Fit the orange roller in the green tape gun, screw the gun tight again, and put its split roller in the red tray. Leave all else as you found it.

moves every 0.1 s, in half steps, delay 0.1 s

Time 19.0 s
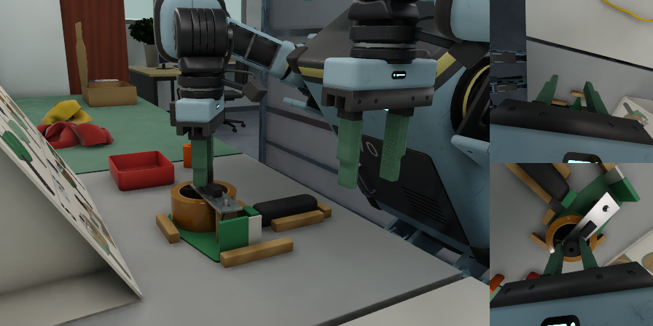C517 R484551400500600500508500400030e471489476 L535535357500600500411499454050e590495304

R500496500498384500500
R500498500500384500500
R500498498500384500500
R500496498498384500500
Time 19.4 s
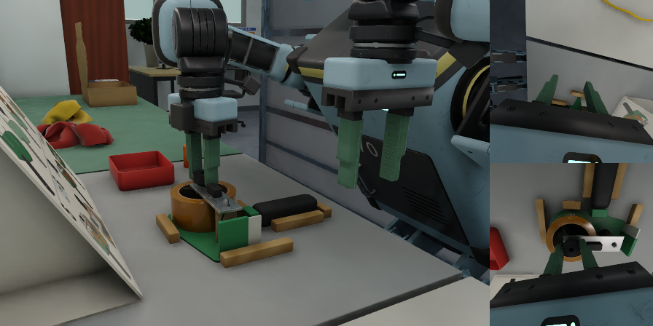C517 R484551400500600501582500442030e470494476 L535535357500600500411499454050e590495304

R500496500498384500500e496512501
R500498500498384500500
R502498500498384500500
R500498500500384500500
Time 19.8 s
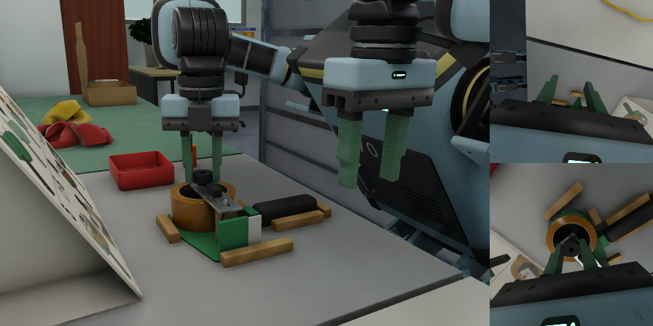C517 R484551400500600500597500526030e468498476 L535535357500600500411499454050e590495304

R500498500500384500500
R500496500498384500500e498512499
R500496500498384500500
R502496500498384500500
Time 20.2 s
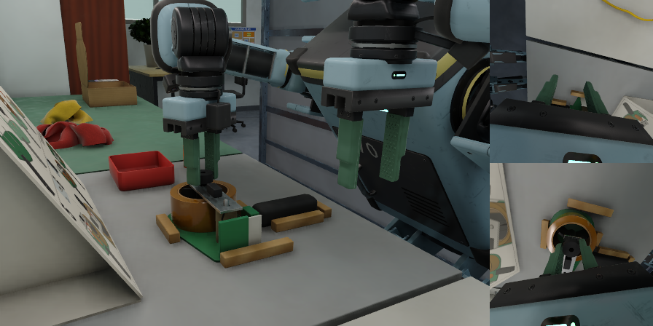C517 R484550400500600500543500591030e468502476 L535535357500600500411499454050e590496304

R502498500500384500500e498510500
R500498500500384500500
R500498500500384500500
R500498500498384500500
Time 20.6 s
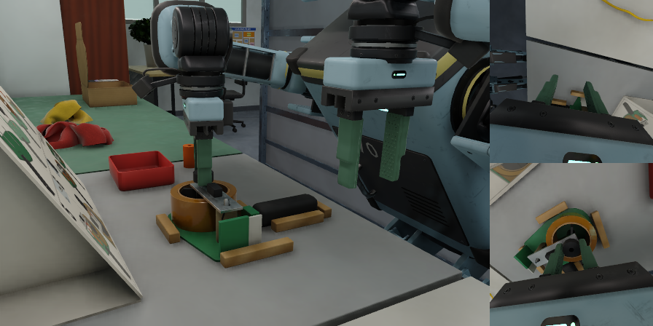C517 R484550400500600501458499591030e467505475 L535535357500600500411499454050e590495304

R500496498498384500500e499506502
R500496500500386500500
R502498500500384500500
R502498500500410500500
